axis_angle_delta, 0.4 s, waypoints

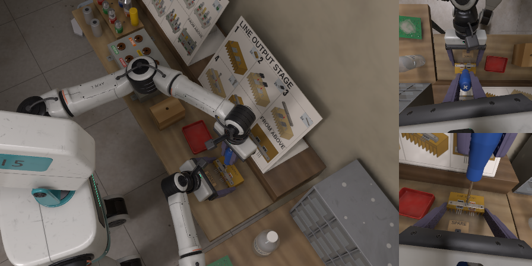R 534 22 28, 69 15 -71, 21 -98 0, 112. L 546 25 189, 0 0 -100, -36 93 0, 27. Base. Camera 258 -380 1415, 17 38 -91, 95 -32 4

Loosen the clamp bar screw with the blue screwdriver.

right position: 0.0 0.0 0.0; rotation: 0.26 -0.95 0.15 0.1; gripper: 10.2
left position: 0.0 -0.1 0.0; rotation: 0.00 0.00 -1.00 30.9; gripper: 0.0
base: 0.0 0.0 0.0
